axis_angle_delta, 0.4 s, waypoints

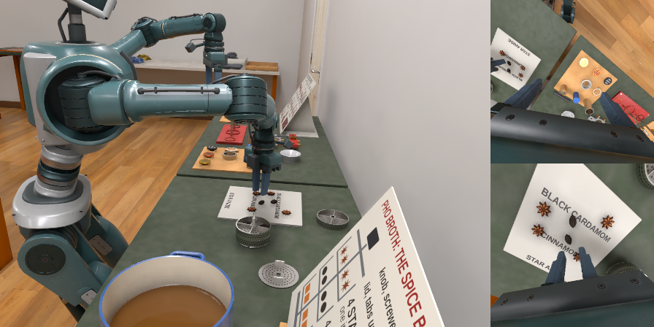R 489 -80 65, -1 0 -100, 37 -93 0, 26. L 424 240 310, 0 0 -100, 0 100 0, 110. Base. Camera 100 -1020 531, 32 88 -36, 95 -32 4

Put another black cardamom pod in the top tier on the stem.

right position: 1.2 1.4 -1.5; rotation: 0.03 -0.06 1.00 7.1
left position: 0.0 0.0 0.0
base: 0.0 0.0 0.0
